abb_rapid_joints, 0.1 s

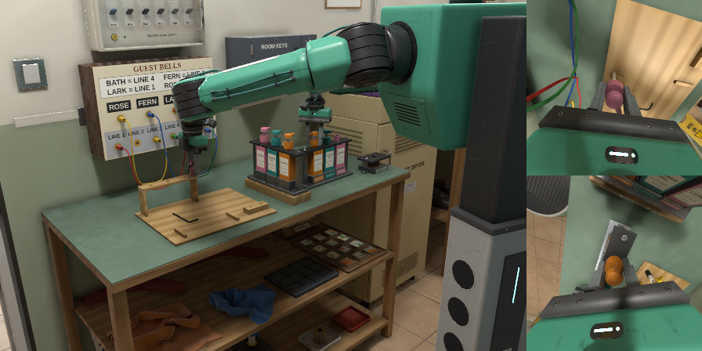R joints 74 3 -86 66 -106 86 -77, 646 69 163, 0 0 -100, 65 76 0, 31. L joints 64 56 -77 70 -102 78 -57, 648 515 115, 0 3 -100, -95 -33 -1, 31. Torso joints 751. Base. Camera -809 821 594, 88 -33 -32, -36 -93 -2
T_ROB_R: MoveAbsJ [74.2,3.4,-86.1,66.4,-105.6,85.9,-76.6], vmax, fine, tool0;
T_ROB_R: g_MoveTo 31.3;
T_ROB_L: MoveAbsJ [64.2,56.1,-76.6,69.8,-102.2,77.6,-57.4], vmax, fine, tool0;
T_ROB_L: g_MoveTo 31.1;
Set_torso [751.1];
Set_base [0.0,0.0,0.0];

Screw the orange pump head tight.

T_ROB_R: MoveAbsJ [73.5,3.3,-85.1,66.5,-106.7,86.6,-58.2], vmax, fine, tool0;
T_ROB_R: g_MoveTo 26.3;
T_ROB_L: g_MoveTo 0.4;
Set_base [0.0,0.1,0.0];
